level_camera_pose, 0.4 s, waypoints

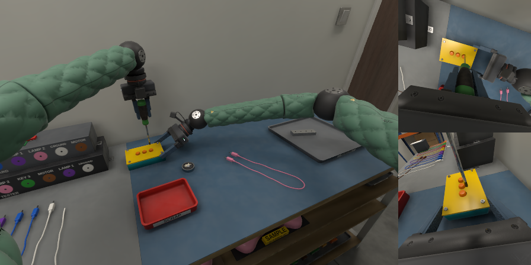R -185 454 644, -81 47 -35, -40 0 92, 100. L -221 289 636, 0 100 -1, 90 0 43, 29. Base. Camera 487, -2 51 86, 100 4 0
R454613411419547465460500592100 L445572409500600499590500543029 B500500500

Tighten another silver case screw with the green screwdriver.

R454614411419547465460500592088 L451572417500600500524500597010
